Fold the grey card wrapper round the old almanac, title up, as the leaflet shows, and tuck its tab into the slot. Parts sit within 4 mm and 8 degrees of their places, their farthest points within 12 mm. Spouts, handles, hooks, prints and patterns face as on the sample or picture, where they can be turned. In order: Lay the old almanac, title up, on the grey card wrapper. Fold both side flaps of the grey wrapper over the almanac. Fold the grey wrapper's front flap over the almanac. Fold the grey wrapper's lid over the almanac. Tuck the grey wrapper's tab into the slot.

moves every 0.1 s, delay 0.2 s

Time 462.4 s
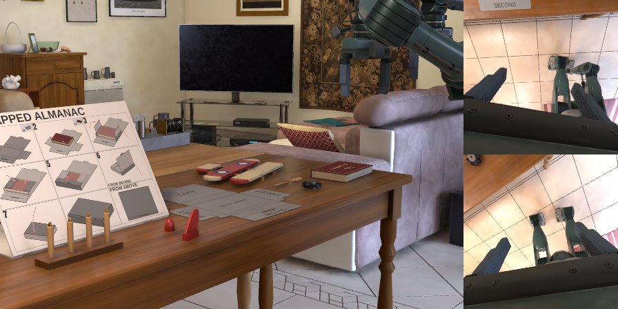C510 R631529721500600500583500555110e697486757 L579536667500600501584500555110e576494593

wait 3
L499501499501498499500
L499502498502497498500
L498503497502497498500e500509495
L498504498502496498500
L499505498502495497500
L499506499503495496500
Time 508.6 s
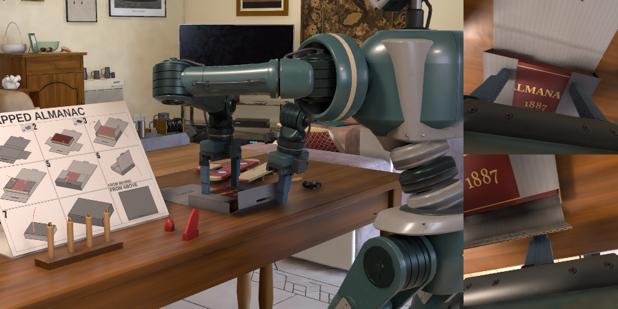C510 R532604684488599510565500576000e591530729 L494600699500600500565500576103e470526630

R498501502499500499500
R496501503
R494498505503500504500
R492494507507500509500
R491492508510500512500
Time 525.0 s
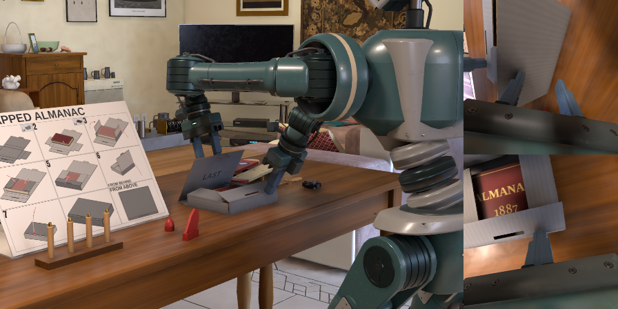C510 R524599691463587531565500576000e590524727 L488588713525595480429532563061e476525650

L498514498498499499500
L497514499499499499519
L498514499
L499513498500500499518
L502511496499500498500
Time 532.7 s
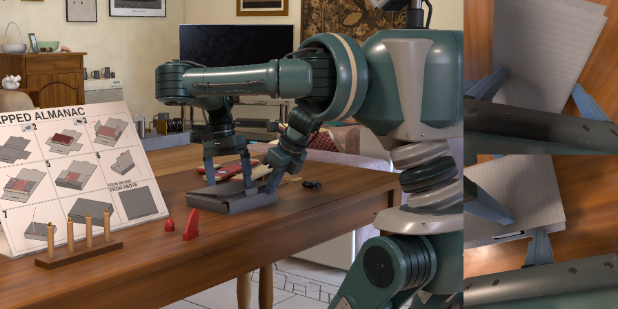C510 R524599691463587531565500576000e590524727 L500598698513599489424517563110e471527635

L500502500501500501500
L501502499502500502500
L501503499503500503500
L502504499503500504500
L501504499504500505500
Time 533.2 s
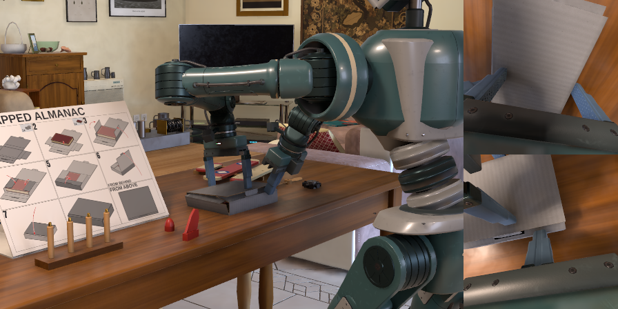C510 R524599691463588531565500576000e590524727 L500599698510599492424513563110e471527634

L501505499505500506500e499497496
hold
L500504500502500502500
L500502500
L499499501
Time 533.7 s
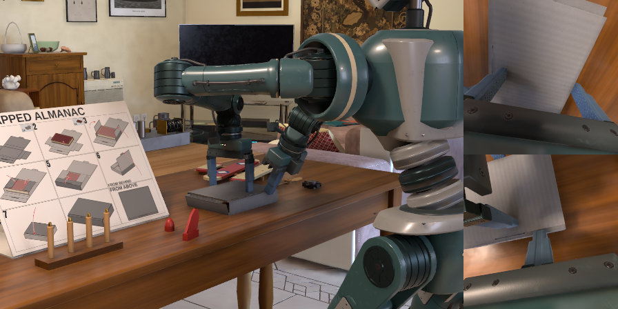C510 R524599691463587531565500576000e590524727 L501599698503600498423504564110e470526632

L498494501
L498488502
L498488502
L498491502
L498495501
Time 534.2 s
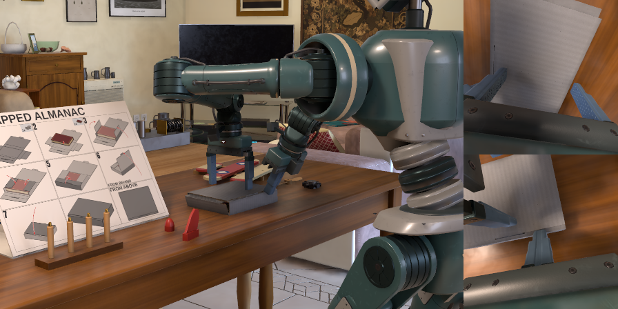C510 R524599691463587531565500576000e590524727 L500596698502600499423502564109e470525632

hold
hold
hold
R501508501 L498501499
R501507501 L497501496
R502505500 L496501492
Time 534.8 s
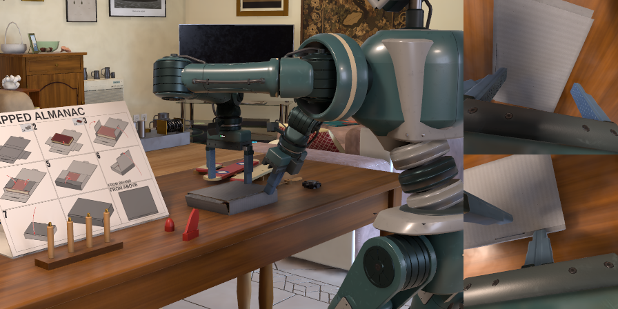C510 R524599691463588531565500576000e590524727 L500594699502600499423502564109e470524631

R502503500 L495501489500500501497
R503501500 L493501487
R504498500 L493501486501500501494
R504496501499500499500 L492501485
R504494505498500498500 L491501483500500500497
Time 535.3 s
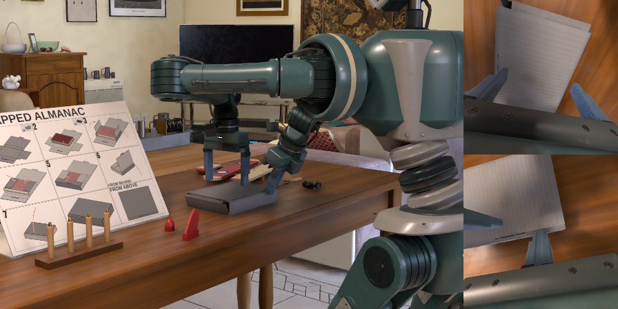C510 R525599691464588531565500576000e590523728 L497594693501600499423501564103e469524624

R508494514495500495500 L488501478
R511495523493500491500 L485502474500500500483
R510496529491499489500 L483502472
R506497532489499488500 L482503472500500500473
R497501532489500486500 L484504475
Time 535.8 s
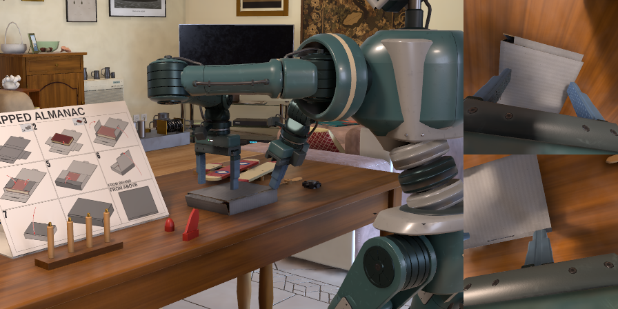C510 R529596698473593524565500576000e598521735 L491594682500600500423500564087e470524609

R487504530489500486500 L487505480500500500482
R482508525490500488500 L490508485
R482511520492500490500 L493511489499500500493
R486513510495499494500 L498514495
R490513502497500497500 L502515501500500500500
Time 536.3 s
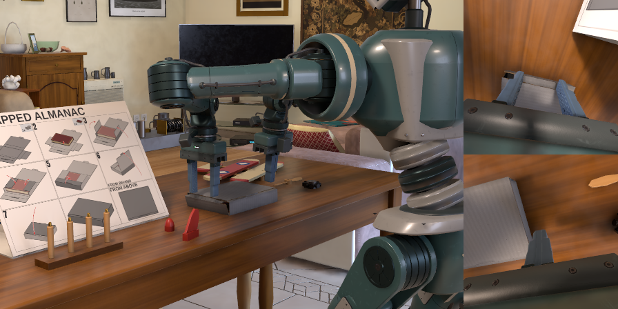C510 R524598714496600504565500576000e596527733 L484597671500600500423500564052e472525598

R491509496499500499500 L505511506
R491505492 L507506508e497499512
R493502492 L507503509
R495501493 L506501508
R496501495 L505500505
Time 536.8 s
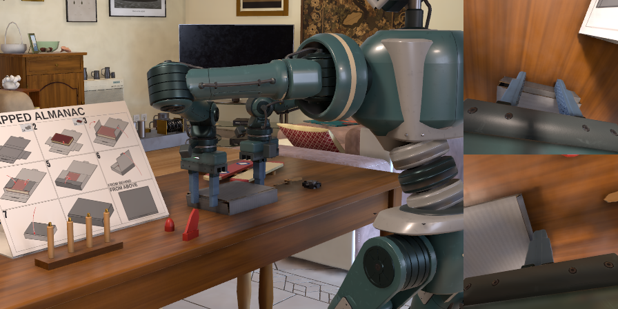C510 R519602713500600500564500577000e590530727 L485603672500600500423500564050e471525603

R495501494 L505500505
hold
R496501493
hold
hold
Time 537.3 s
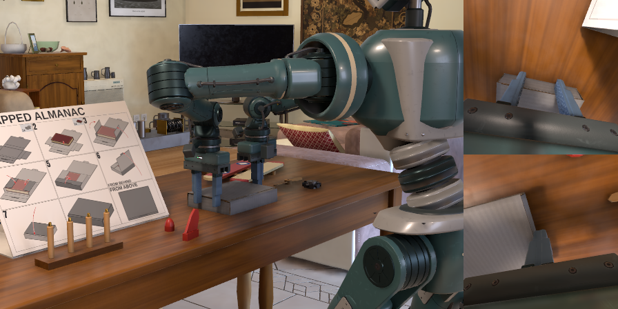C510 R518602713501600501565498576000e590530726 L486603673500600499423501564050e471525604

R497501494 L503500504
R499500496 L501500503
R501500499 L499499500
R505497502 L496497496
R509491507 L495491493
R511484510500500500509 L495484492500500500505
R511478510 L497477492
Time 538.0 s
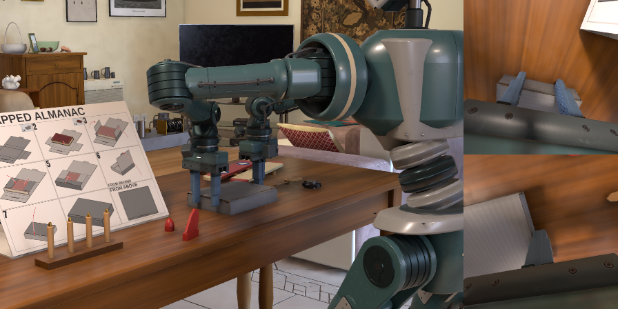C510 R520601714500600500564500577000e592529729 L485601672500600500423500564050e471525601

R511474509500500500520 L499474493500500500513
R510473506 L501473494
R509474503500500500519 L502475495500500500509
R508475501 L502476495
R507476501500500500518 L503476495499500500509
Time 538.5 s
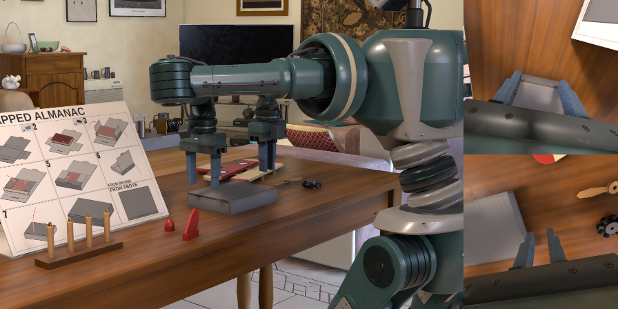C510 R525588718500600500564500577031e598521735 L484588668500600500423500564071e473523594

R507476500 L503476496
R506476500500500499517 L503477496500500500508
R506477499 L503477496
R506480500500501500523 L503479496500500500512
R505484501 L502484498
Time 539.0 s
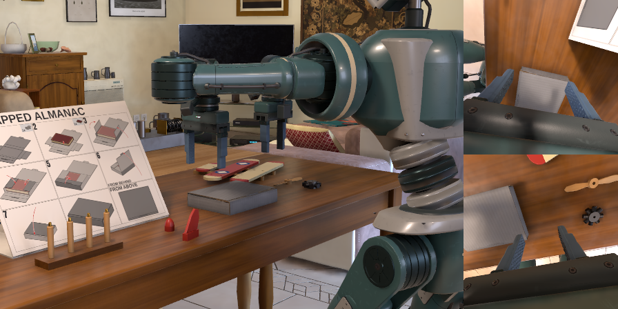C510 R529575718500600500564499577061e602514737 L486575666500600500423500564088e474522591

R503490500 L502490499
R501495499
L500499500
hold
hold
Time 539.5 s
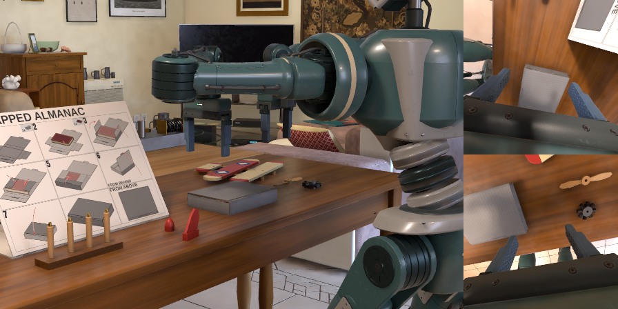C510 R531570718500600500565500576080e603512738 L487570665500600500423500564100e474521591

hold
hold
L501500499
hold
L500499500
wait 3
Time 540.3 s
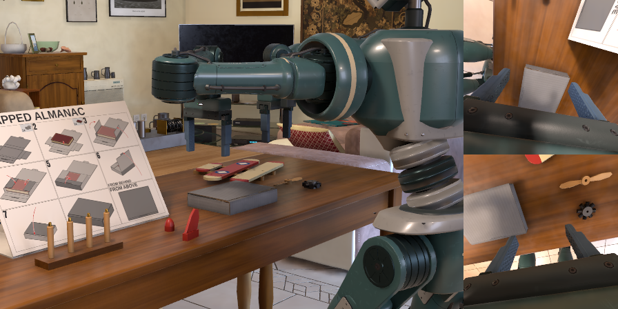C510 R531570718500600500565500576080e603512738 L487570665500600500423500564100e474521591

hold
hold
hold
hold
hold
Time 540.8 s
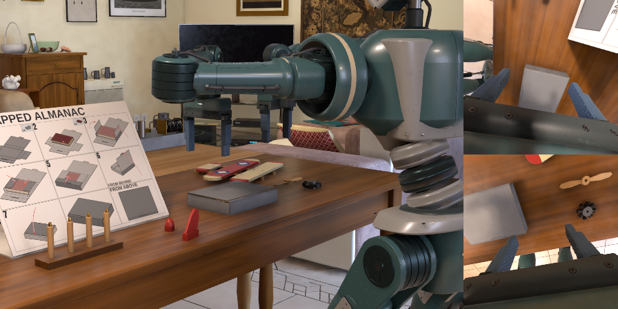C510 R531570718500600500565500576080e603512738 L487570665500600500423500564100e474521591

hold
hold
hold
hold
hold
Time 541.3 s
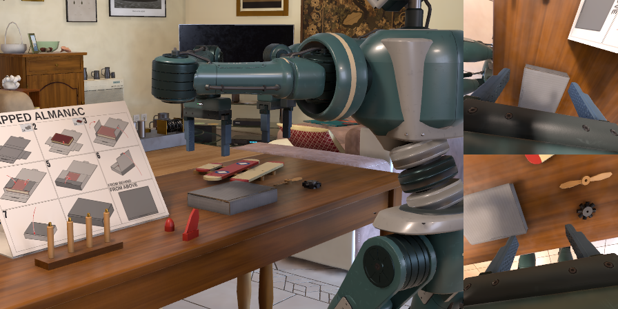C510 R531570718500600500565500576080e603512738 L487570665500600500423500564100e474521591

done
